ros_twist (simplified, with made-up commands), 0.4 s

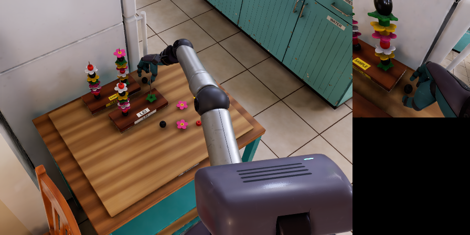R 788 -158 36, -3 38 -92, 98 17 4, 27, tips 15 18 124, 15 75 125, 6 43 74, -10 40 66, -21 39 60. Base. Camera -91 335 1141, 47 -35 -81, -58 -82 2

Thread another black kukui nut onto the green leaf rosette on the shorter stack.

twist: {linear: {x: 0.000, y: 0.000, z: 0.000}, angular: {x: 0.00, y: 0.00, z: 0.00}}
gripper: {position: 0.016}
thumb: {thumb_x: 0.000, thumb_y: 0.012, thumb_z: 0.000}
index: {index_x: 0.000, index_y: -0.017, index_z: 0.000}
middle: {middle_x: 0.000, middle_y: 0.000, middle_z: 0.000}
ring: {ring_x: 0.000, ring_y: 0.000, ring_z: 0.000}
little: {little_x: 0.000, little_y: 0.000, little_z: 0.000}
cmd_vel: {linear: {x: 0.000, y: 0.000}, angular: {z: 0.000}}
